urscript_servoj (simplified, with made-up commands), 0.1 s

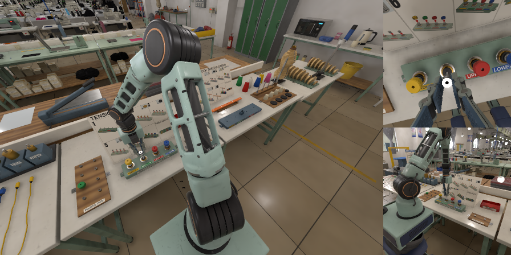R joints 17 36 34 110 -29 42 34, 485 83 119, 1 0 -100, -1 -100 0, 18. Torso joints 388. Base. Camera -13 90 726, 58 -39 -71, -56 -83 0
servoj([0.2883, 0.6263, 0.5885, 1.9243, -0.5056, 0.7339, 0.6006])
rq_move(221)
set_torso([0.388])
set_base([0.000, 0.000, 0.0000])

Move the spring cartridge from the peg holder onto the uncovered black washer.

servoj([0.2763, 0.6422, 0.5737, 1.9277, -0.5172, 0.7140, 0.6101])
rq_move(227)
